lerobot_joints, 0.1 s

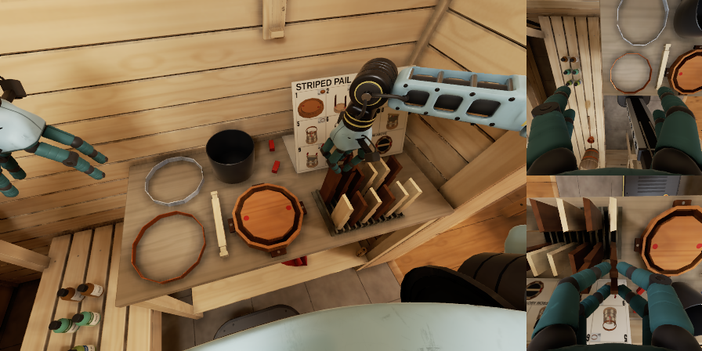R joints 110 71 -116 117 -88 81 134, 417 -301 1017, 0 0 -100, 1 100 0, 6, tips 19 -11 130, 19 11 130, -19 11 130, -19 -11 130. L joints 116 62 -100 110 106 -98 137, 434 264 1153, 0 0 -100, 0 -100 0, 112, tips 19 66 131, 19 -66 131, -19 -66 131, -19 66 131. Torso joints 771. Base. Head -15 54. Camera 124 -19 1461, 56 -15 -81, -26 -96 0
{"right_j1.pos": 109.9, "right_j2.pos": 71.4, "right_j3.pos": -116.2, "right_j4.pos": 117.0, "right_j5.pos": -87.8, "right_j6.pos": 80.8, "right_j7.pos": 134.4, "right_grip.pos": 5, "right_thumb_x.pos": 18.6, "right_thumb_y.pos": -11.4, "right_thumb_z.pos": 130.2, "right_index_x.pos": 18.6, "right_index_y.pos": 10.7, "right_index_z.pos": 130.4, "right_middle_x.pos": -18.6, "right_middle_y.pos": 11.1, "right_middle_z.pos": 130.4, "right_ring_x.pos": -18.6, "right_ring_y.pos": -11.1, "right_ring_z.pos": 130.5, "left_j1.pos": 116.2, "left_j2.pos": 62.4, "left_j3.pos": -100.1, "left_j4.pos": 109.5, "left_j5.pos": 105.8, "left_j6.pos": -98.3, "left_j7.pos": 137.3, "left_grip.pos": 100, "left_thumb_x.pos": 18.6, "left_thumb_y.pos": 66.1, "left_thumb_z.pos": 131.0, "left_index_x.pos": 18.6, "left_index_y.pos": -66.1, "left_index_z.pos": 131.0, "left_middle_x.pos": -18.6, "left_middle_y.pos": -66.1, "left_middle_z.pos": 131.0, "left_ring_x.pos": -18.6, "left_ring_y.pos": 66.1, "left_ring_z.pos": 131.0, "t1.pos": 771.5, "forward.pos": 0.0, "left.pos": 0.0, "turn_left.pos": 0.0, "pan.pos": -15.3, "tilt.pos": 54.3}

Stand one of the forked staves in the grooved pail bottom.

{"right_j1.pos": 110.8, "right_j2.pos": 71.6, "right_j3.pos": -115.4, "right_j4.pos": 117.1, "right_j5.pos": -86.9, "right_j6.pos": 82.2, "right_j7.pos": 134.3, "right_grip.pos": 0, "right_thumb_x.pos": 18.6, "right_thumb_y.pos": -5.6, "right_thumb_z.pos": 128.2, "right_index_x.pos": 18.6, "right_index_y.pos": 1.2, "right_index_z.pos": 126.5, "right_middle_x.pos": -18.6, "right_middle_y.pos": 1.4, "right_middle_z.pos": 126.5, "right_ring_x.pos": -18.6, "right_ring_y.pos": -1.4, "right_ring_z.pos": 126.5, "left_j1.pos": 116.2, "left_j2.pos": 62.4, "left_j3.pos": -100.1, "left_j4.pos": 109.6, "left_j5.pos": 105.8, "left_j6.pos": -98.3, "left_j7.pos": 137.3, "left_grip.pos": 100, "left_thumb_x.pos": 18.6, "left_thumb_y.pos": 66.1, "left_thumb_z.pos": 131.0, "left_index_x.pos": 18.6, "left_index_y.pos": -66.1, "left_index_z.pos": 131.0, "left_middle_x.pos": -18.6, "left_middle_y.pos": -66.1, "left_middle_z.pos": 131.0, "left_ring_x.pos": -18.6, "left_ring_y.pos": 66.1, "left_ring_z.pos": 131.0, "t1.pos": 771.5, "forward.pos": -0.1, "left.pos": -0.2, "turn_left.pos": 0.0, "pan.pos": -15.2, "tilt.pos": 54.3}
